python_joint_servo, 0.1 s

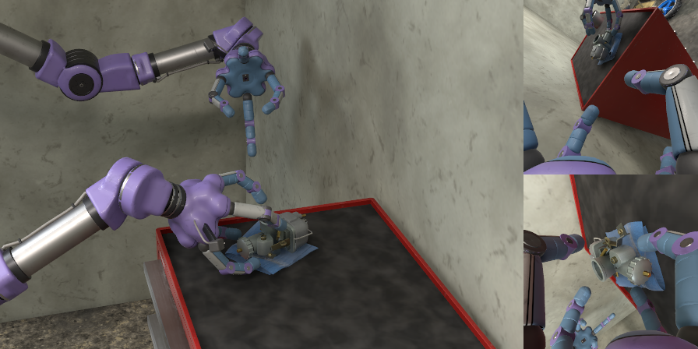R joints 9 35 113 66 -71 -115, 687 -314 75, 78 32 -54, -60 62 -50, 101, tips 0 -61 179, 61 1 179, 0 60 179, -59 0 179. L joints 49 9 54 127 -127 52, 720 104 128, -5 -96 -28, -99 7 -7, 60, tips 0 40 179, 146 0 157, 0 -40 179, -146 0 158. Camera 533 -1660 905, 11 88 -47, 99 -12 0
right.servo_j([0.155, 0.604, 1.972, 1.157, -1.240, -2.002])
right.gripper.move(0.101)
right.move_thumb(0.000, -0.061, 0.179)
right.move_index(0.061, 0.001, 0.179)
right.move_middle(0.000, 0.060, 0.179)
right.move_ring(-0.059, 0.000, 0.179)
left.servo_j([0.863, 0.162, 0.939, 2.220, -2.222, 0.901])
left.gripper.move(0.060)
left.move_thumb(0.000, 0.040, 0.179)
left.move_index(0.146, 0.000, 0.157)
left.move_middle(0.000, -0.040, 0.179)
left.move_ring(-0.146, 0.000, 0.158)

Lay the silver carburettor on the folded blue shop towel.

right.servo_j([0.178, 0.689, 2.024, 1.230, -1.338, -1.892])
right.gripper.move(0.110)
right.move_thumb(0.000, -0.064, 0.179)
right.move_index(0.064, 0.000, 0.179)
right.move_middle(0.000, 0.064, 0.179)
right.move_ring(-0.065, 0.000, 0.179)
